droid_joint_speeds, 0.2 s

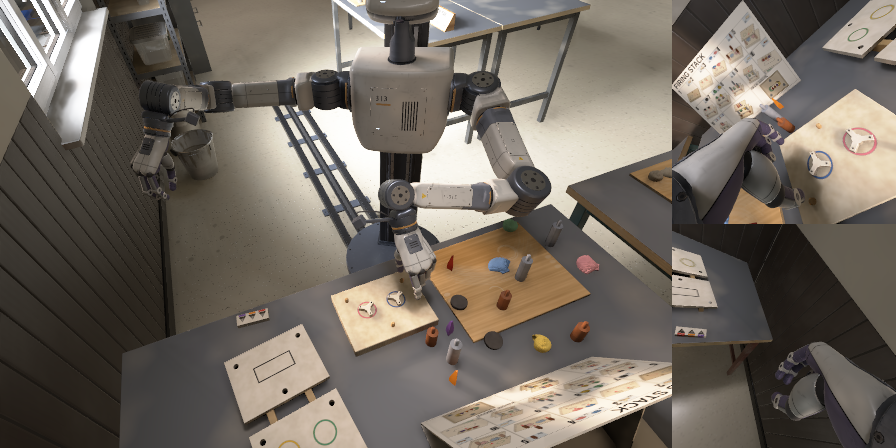R joints 90 79 -63 90 -104 83 -160, 540 -532 277, 0 0 -100, 98 -21 0, 18, tips 15 30 124, 24 63 125, 7 64 125, -10 41 66, -22 39 60. L joints 73 21 -74 97 38 -109 95, 591 82 92, -1 2 -100, -84 -55 0, 50, tips 15 -2 124, 15 -90 125, 6 -44 75, -10 -40 66, -21 -40 59. Torso joints 596. Base. Camera 1166 91 878, -67 -21 -71, -21 97 -8

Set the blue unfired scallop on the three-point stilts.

[-0.01, 0.01, 0.00, -0.01, 0.01, -0.02, -0.01, 0.81, 0.000, 0.000, 0.000, 0.000, 0.000, 0.000, 0.000, 0.000, 0.000, 0.000, 0.000, 0.000, 0.000, 0.000, 0.000, 0.37, 0.72, -0.49, 0.72, 0.57, 0.20, 0.44, 0.60, 0.000, -0.026, -0.045, 0.000, 0.027, -0.038, 0.000, 0.000, 0.000, 0.000, 0.000, 0.000, 0.000, 0.000, 0.000, 0.003, 0.000, 0.000, 0.00]
